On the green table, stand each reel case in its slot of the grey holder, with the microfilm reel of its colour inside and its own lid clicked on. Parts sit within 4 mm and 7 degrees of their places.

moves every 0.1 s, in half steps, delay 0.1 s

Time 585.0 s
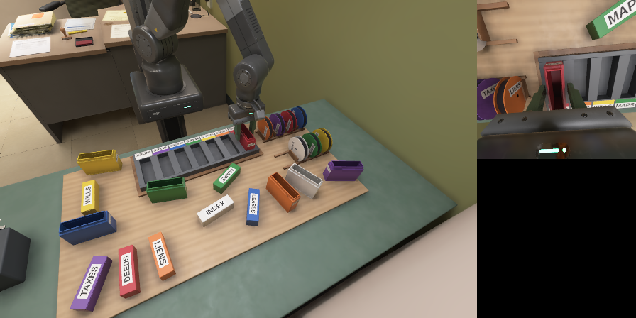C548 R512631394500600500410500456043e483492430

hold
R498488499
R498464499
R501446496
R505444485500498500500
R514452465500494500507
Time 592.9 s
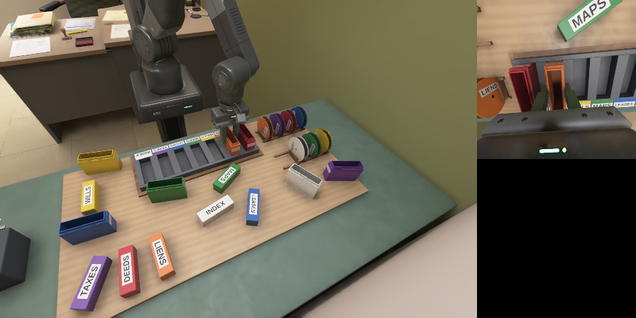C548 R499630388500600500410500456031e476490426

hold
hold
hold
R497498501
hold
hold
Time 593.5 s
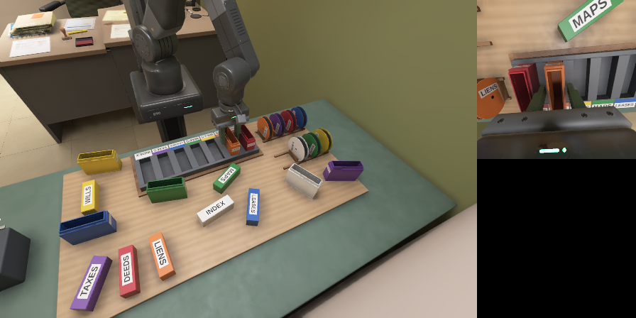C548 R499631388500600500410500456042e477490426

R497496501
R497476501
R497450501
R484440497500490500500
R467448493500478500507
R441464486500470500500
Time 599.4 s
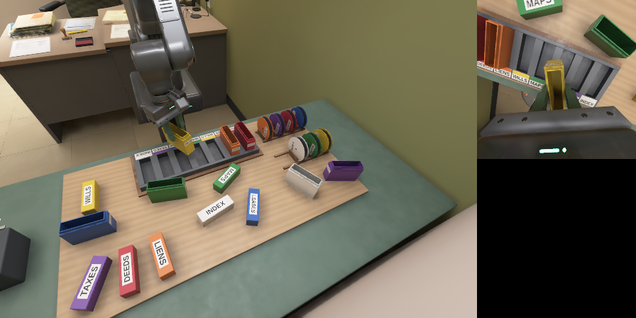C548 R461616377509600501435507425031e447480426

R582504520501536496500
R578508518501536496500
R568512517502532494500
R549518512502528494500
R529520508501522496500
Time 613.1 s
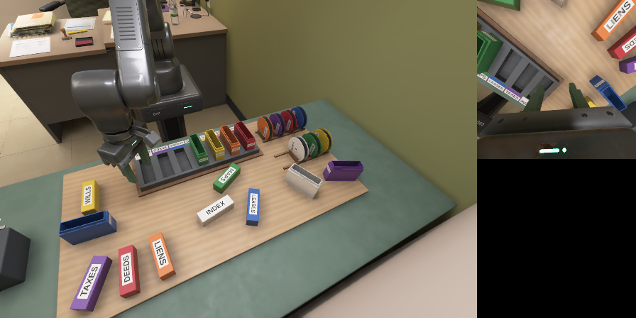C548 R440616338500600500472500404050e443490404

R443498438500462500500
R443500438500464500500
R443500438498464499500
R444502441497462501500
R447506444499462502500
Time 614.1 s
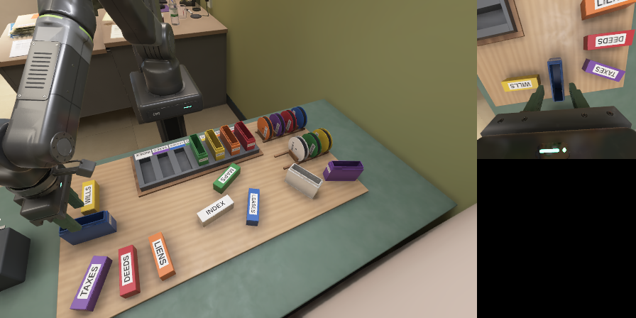C548 R414621309500600501536501407050e430507383

R501504503
hold
hold
R501500503
R503516503
R505536504498500499500
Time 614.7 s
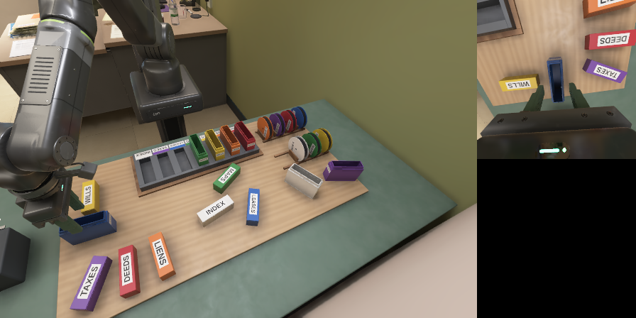C548 R413622309500600500537500407050e430508382

R504542501
R501536503500500500479
R501524503
R501510503
hold
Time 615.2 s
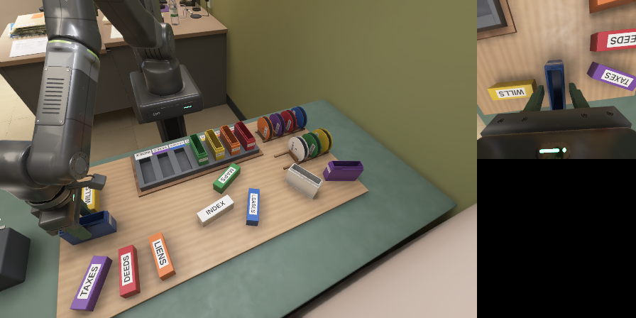C548 R414632309500600500537500407050e430512378

hold
hold
R501498503498500499497
hold
R501498503500500500500
hold
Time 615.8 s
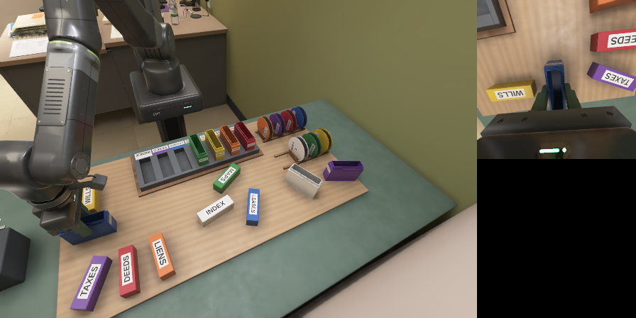C548 R414632310500600499537499407031e430512378

R501496503
R502476505500506500500
R506450508501514498500
R516442520501524498500
R526450536501532498500
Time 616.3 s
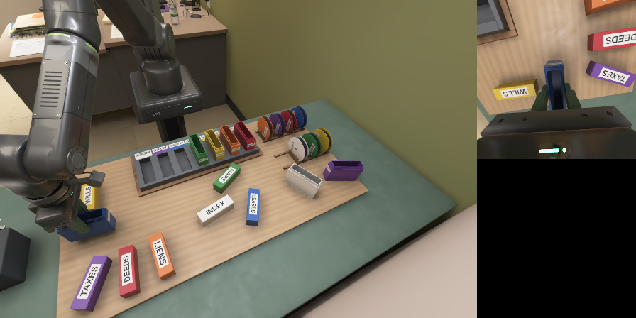C548 R415627310501600500532500405031e430509381

R534462548503536497500
R539472553503538497500
R540482556503538497500
R543486559503536497500
R544492562503536497500
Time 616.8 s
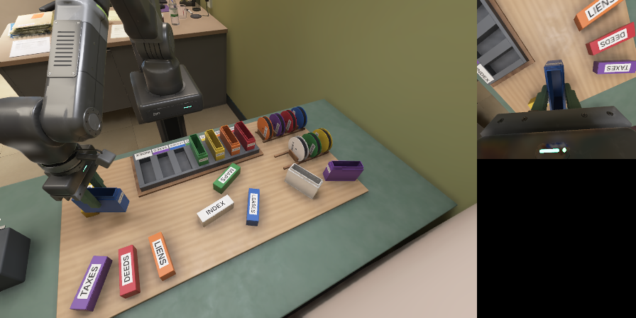C548 R424618322503600501498501400031e434499392

R546494562501538496500
R546496562501538496500
R548498563503536497500
R546498562503536497500
R546498564503538497500
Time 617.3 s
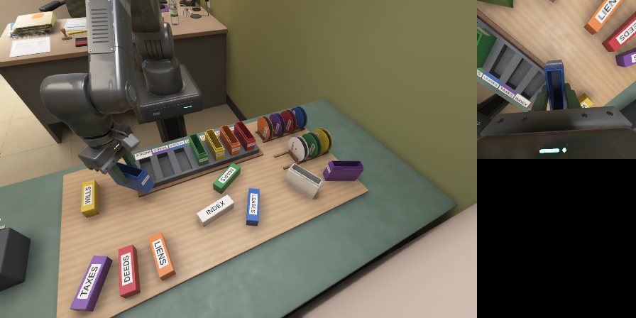C548 R436617339507600501464504407031e439491402

R546498564502538494500
R546498562502536494500
R544500562503536497500
R543502559503538497500
R542504557503538497500
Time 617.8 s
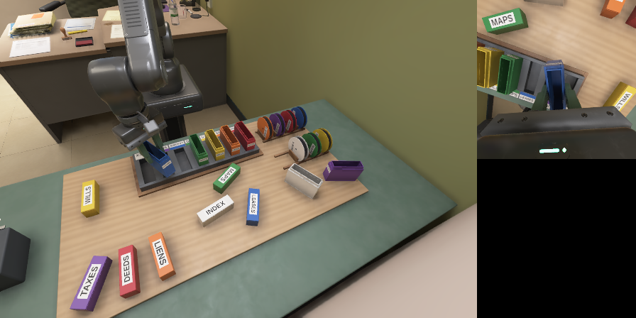C548 R449617356511599501433507426031e443485413

R539508553503536497500
R533514545501534496500
R526518536501532496500
R514518522501522496500
R506516508501510498500
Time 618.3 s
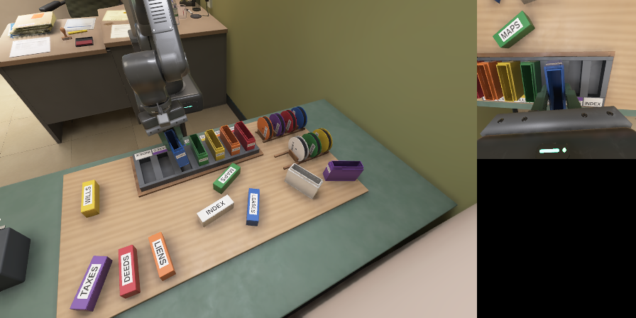C548 R459620369513599498413511453031e448483419

R499510502
hold
hold
hold
R500502500
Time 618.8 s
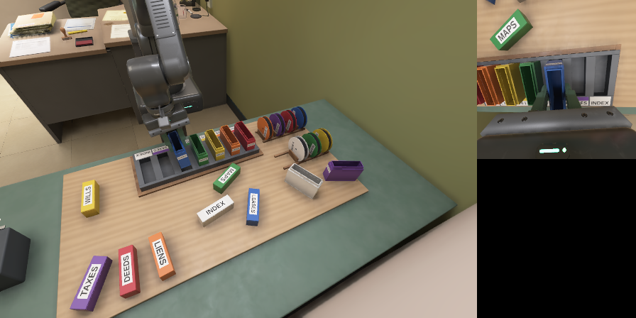C548 R459622370514599498411512457031e449484418

R502510501
R501514503
R497510503
R494508504501500503500
R499516504503500510500
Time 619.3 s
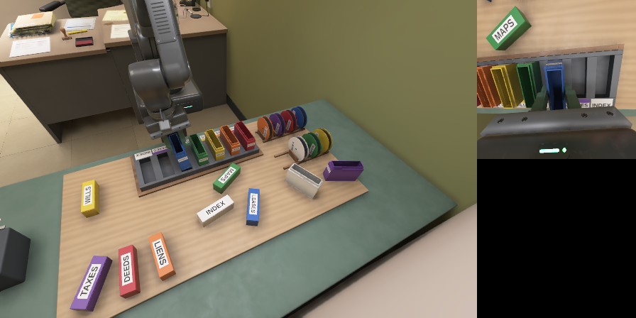C548 R459625370514599498411511456031e449485415

R506524502502500518500
R508524501502500520500
R508518501501498515500
hold
R499506502502500501500
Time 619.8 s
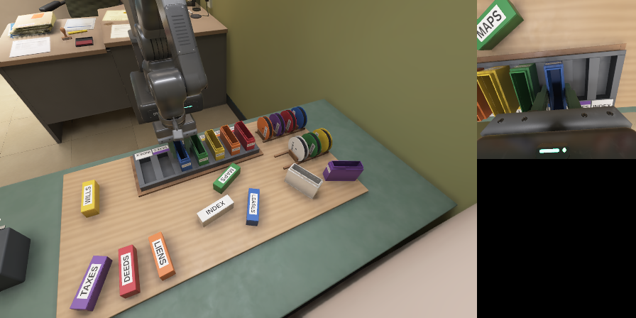C548 R461630370500600499410500456032e456489412

R499504502
hold
R499504502502500501511
hold
hold
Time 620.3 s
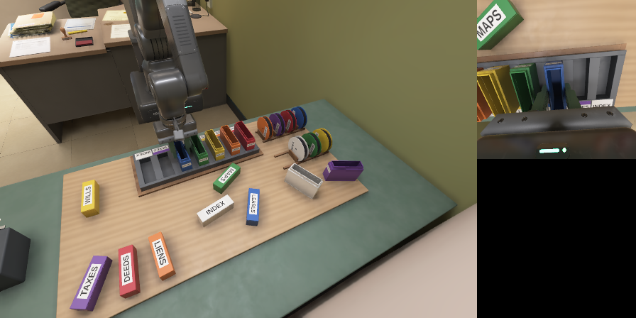C548 R461630370500600500410500456032e457489412

hold
hold
hold
hold
hold
R500488500
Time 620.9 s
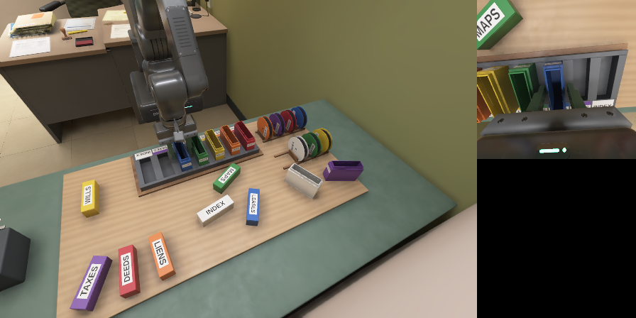C548 R461631370500600501410500456043e457489411

R500462500
R506442502500496500500
R523442501500488500500
R549456498500480500507
R580472496500476500500
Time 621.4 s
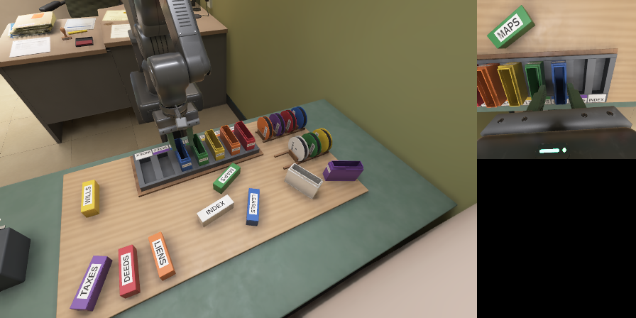C548 R465619370500600501413500451043e454484419

R599484494500472500500
R608492493500472500500
R610496493501474498500
R610498493501474498500
R608498493498474499500
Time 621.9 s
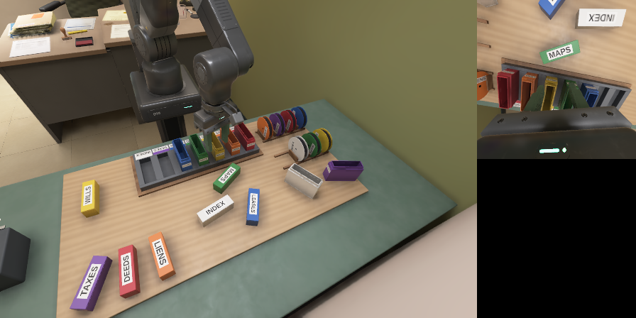C548 R493616368500600501428500430050e465487421

R608498493498476499500
R608498493501476498500
R608498493501474498500
R608498495501474498500
R608498495499474497500
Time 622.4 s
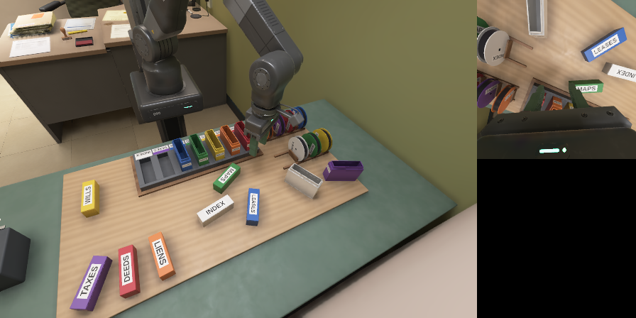C548 R524616365499600500447500415050e480495420

R608498493499474497500
R608498493500476500500
R606498492500476500500
R608498493499474497500
R608498493499474497500
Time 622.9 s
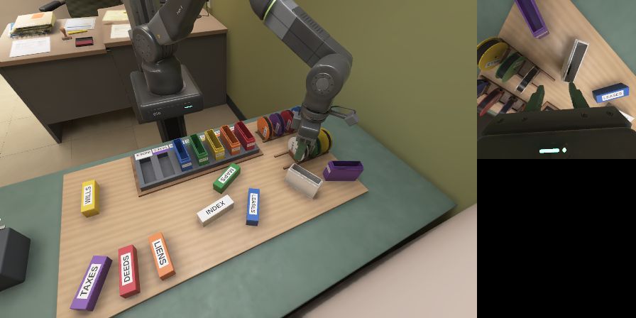C548 R554616363499600500469500405050e496507419

R606498492501474498500
R604502493501474498500
R600506492499474497500
R587510494498476499500
R563516496500480500500
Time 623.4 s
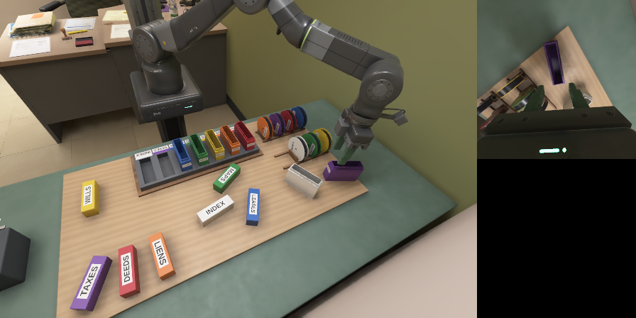C548 R583617361500600500494500400050e512529417

R539520497501486498500
R517516500
R502510501499498497500
R497504501
hold
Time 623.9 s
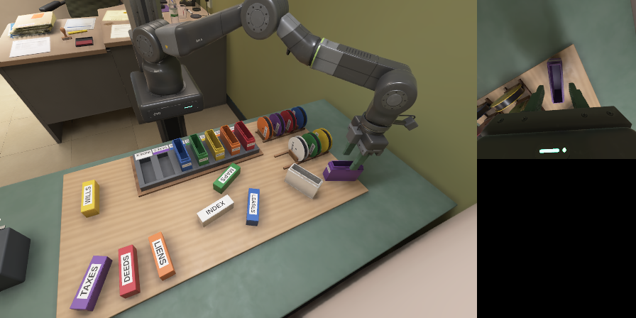C548 R591622360500600500503500400050e519542416

hold
R497498501
R497514501
R496534501
R496542501
R498536499500500500479
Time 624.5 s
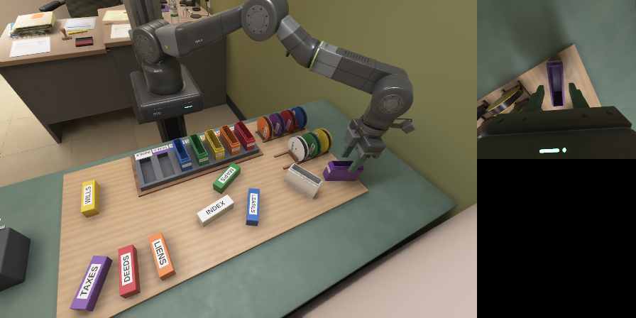C548 R591626360500600500503500400050e519544416

R497522501
R497510501
hold
hold
hold
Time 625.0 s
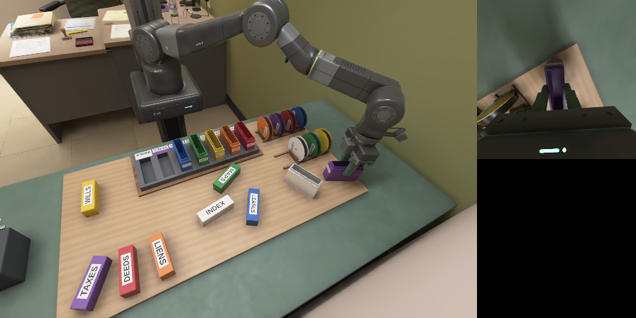C548 R591632360500600500503500400031e520547415

hold
R497488501
R497462501500502500500
R489434502500506500500
R468418502501512498500
R442420501501518498500
R418436504501522498500
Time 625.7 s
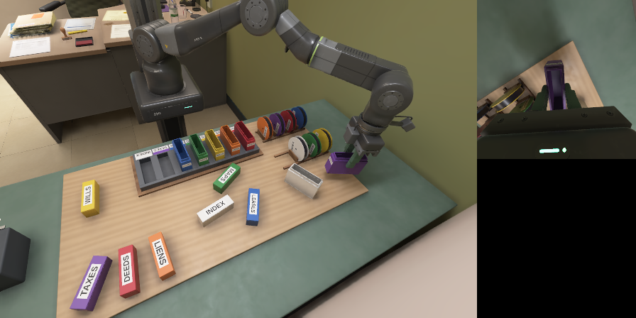C548 R588620360500600500498500400031e517537416

R403458505501522496500
R394474502503522497500
R391484503503524499500
R391490503501524498500
R391492505501522498500
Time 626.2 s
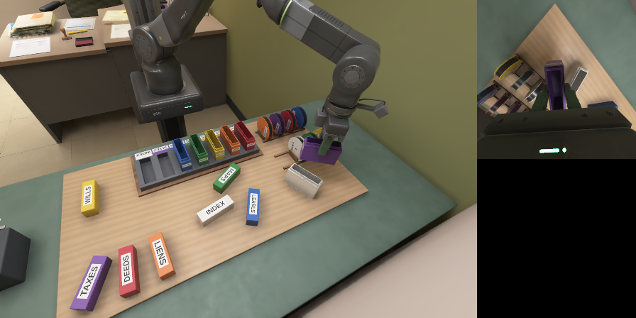C548 R562610361503600501476502403031e499511418

R391494505503522499500
R391494503503522499500
R391494503501522498500
R391494505501522498500
R391492505501522496500
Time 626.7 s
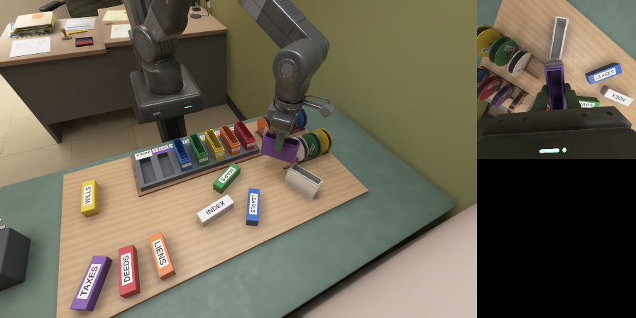C548 R532608362506600501456504410031e482496420

R391492503501522496500
R391494503503522499500
R391496503503522499500
R393494504501524498500
R392494505501524498500
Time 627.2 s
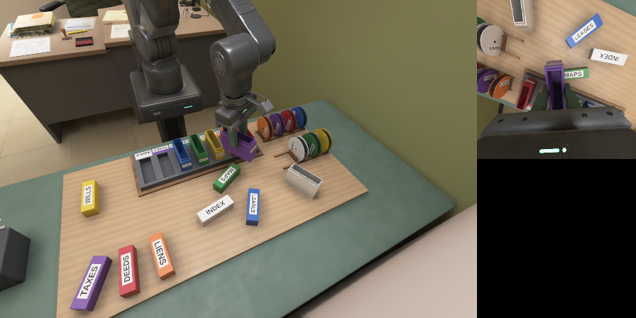C548 R503607362510600501438507422031e465486423

R391494505503522499500
R391494503503522499500
R393496504501522498500
R393502504501522498500
R393512504501522498500
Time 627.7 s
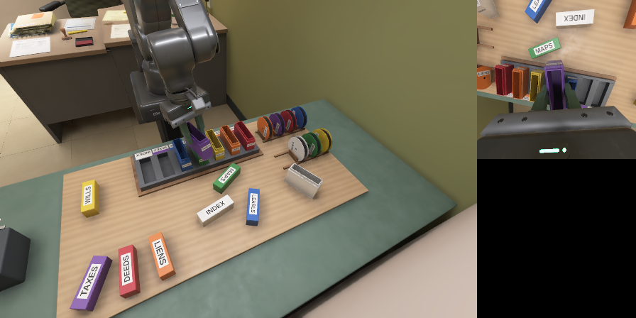C548 R473606363512599500423510437031e450481426

R401526504503522499500
R419542502503522499500
R441554501500518500500
R467554504500510500500
R487542502500506500500
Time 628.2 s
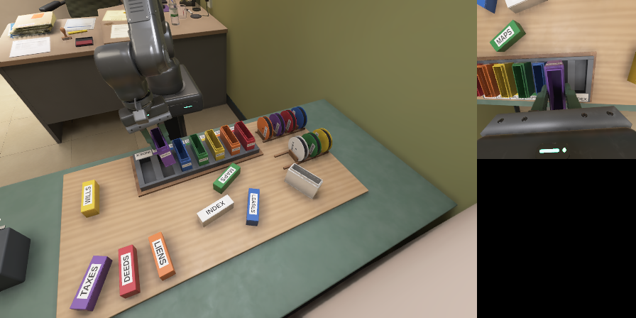C548 R449615364514599499412512454031e441482419

R497528501
R499514502
R499504502
hold
hold
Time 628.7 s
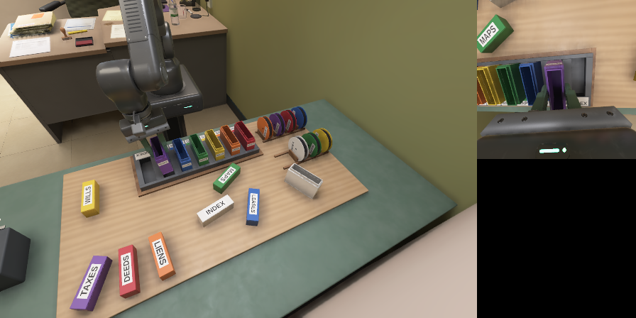C548 R447622364514599498411512456031e442485413

hold
R501506503
R501514503
R499514504499500502500
R494506504
R499510504500500506500
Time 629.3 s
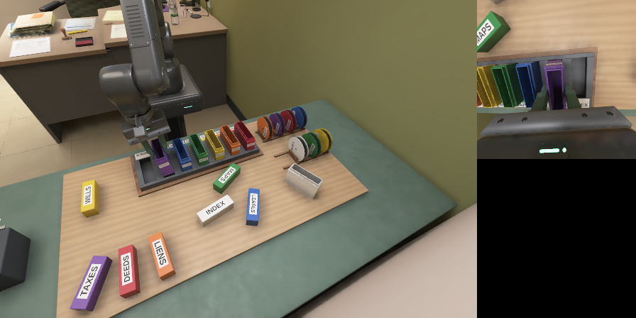C548 R447625364514599498411512456031e443486411

R504520501501500515500
R508526501502498520500
R508524501502500518500
R504514499501500511500
R502504501
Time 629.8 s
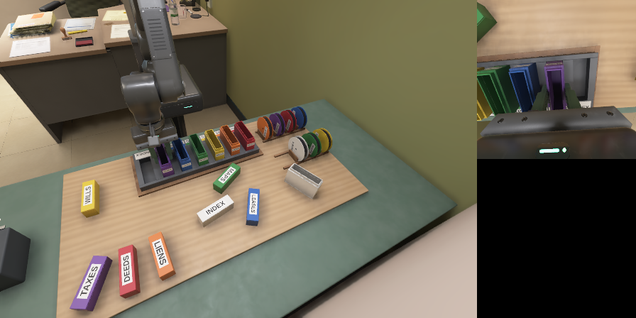C548 R448630364500600500410500456032e449489407

hold
hold
hold
R499502502
R499502502500500500512
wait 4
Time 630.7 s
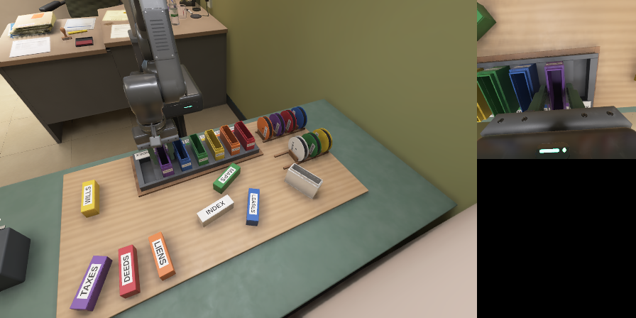C548 R448631364500600500410499456043e450490407

hold
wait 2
R499488502
R499464502
R506446502
R519444500500496500500
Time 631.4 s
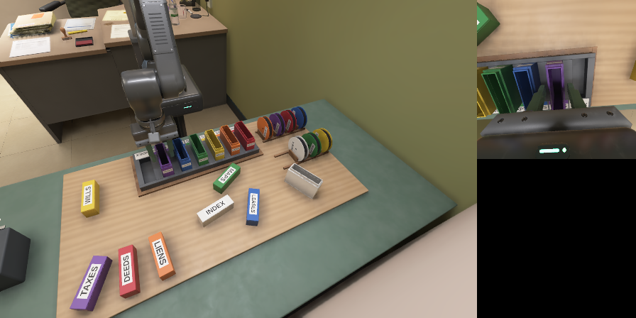C548 R448626364500600499410499456043e449488410

R540454495500492500507
R568468492500490500500
R592482489500490500500
R601490488500488500500
R602496486500488500500
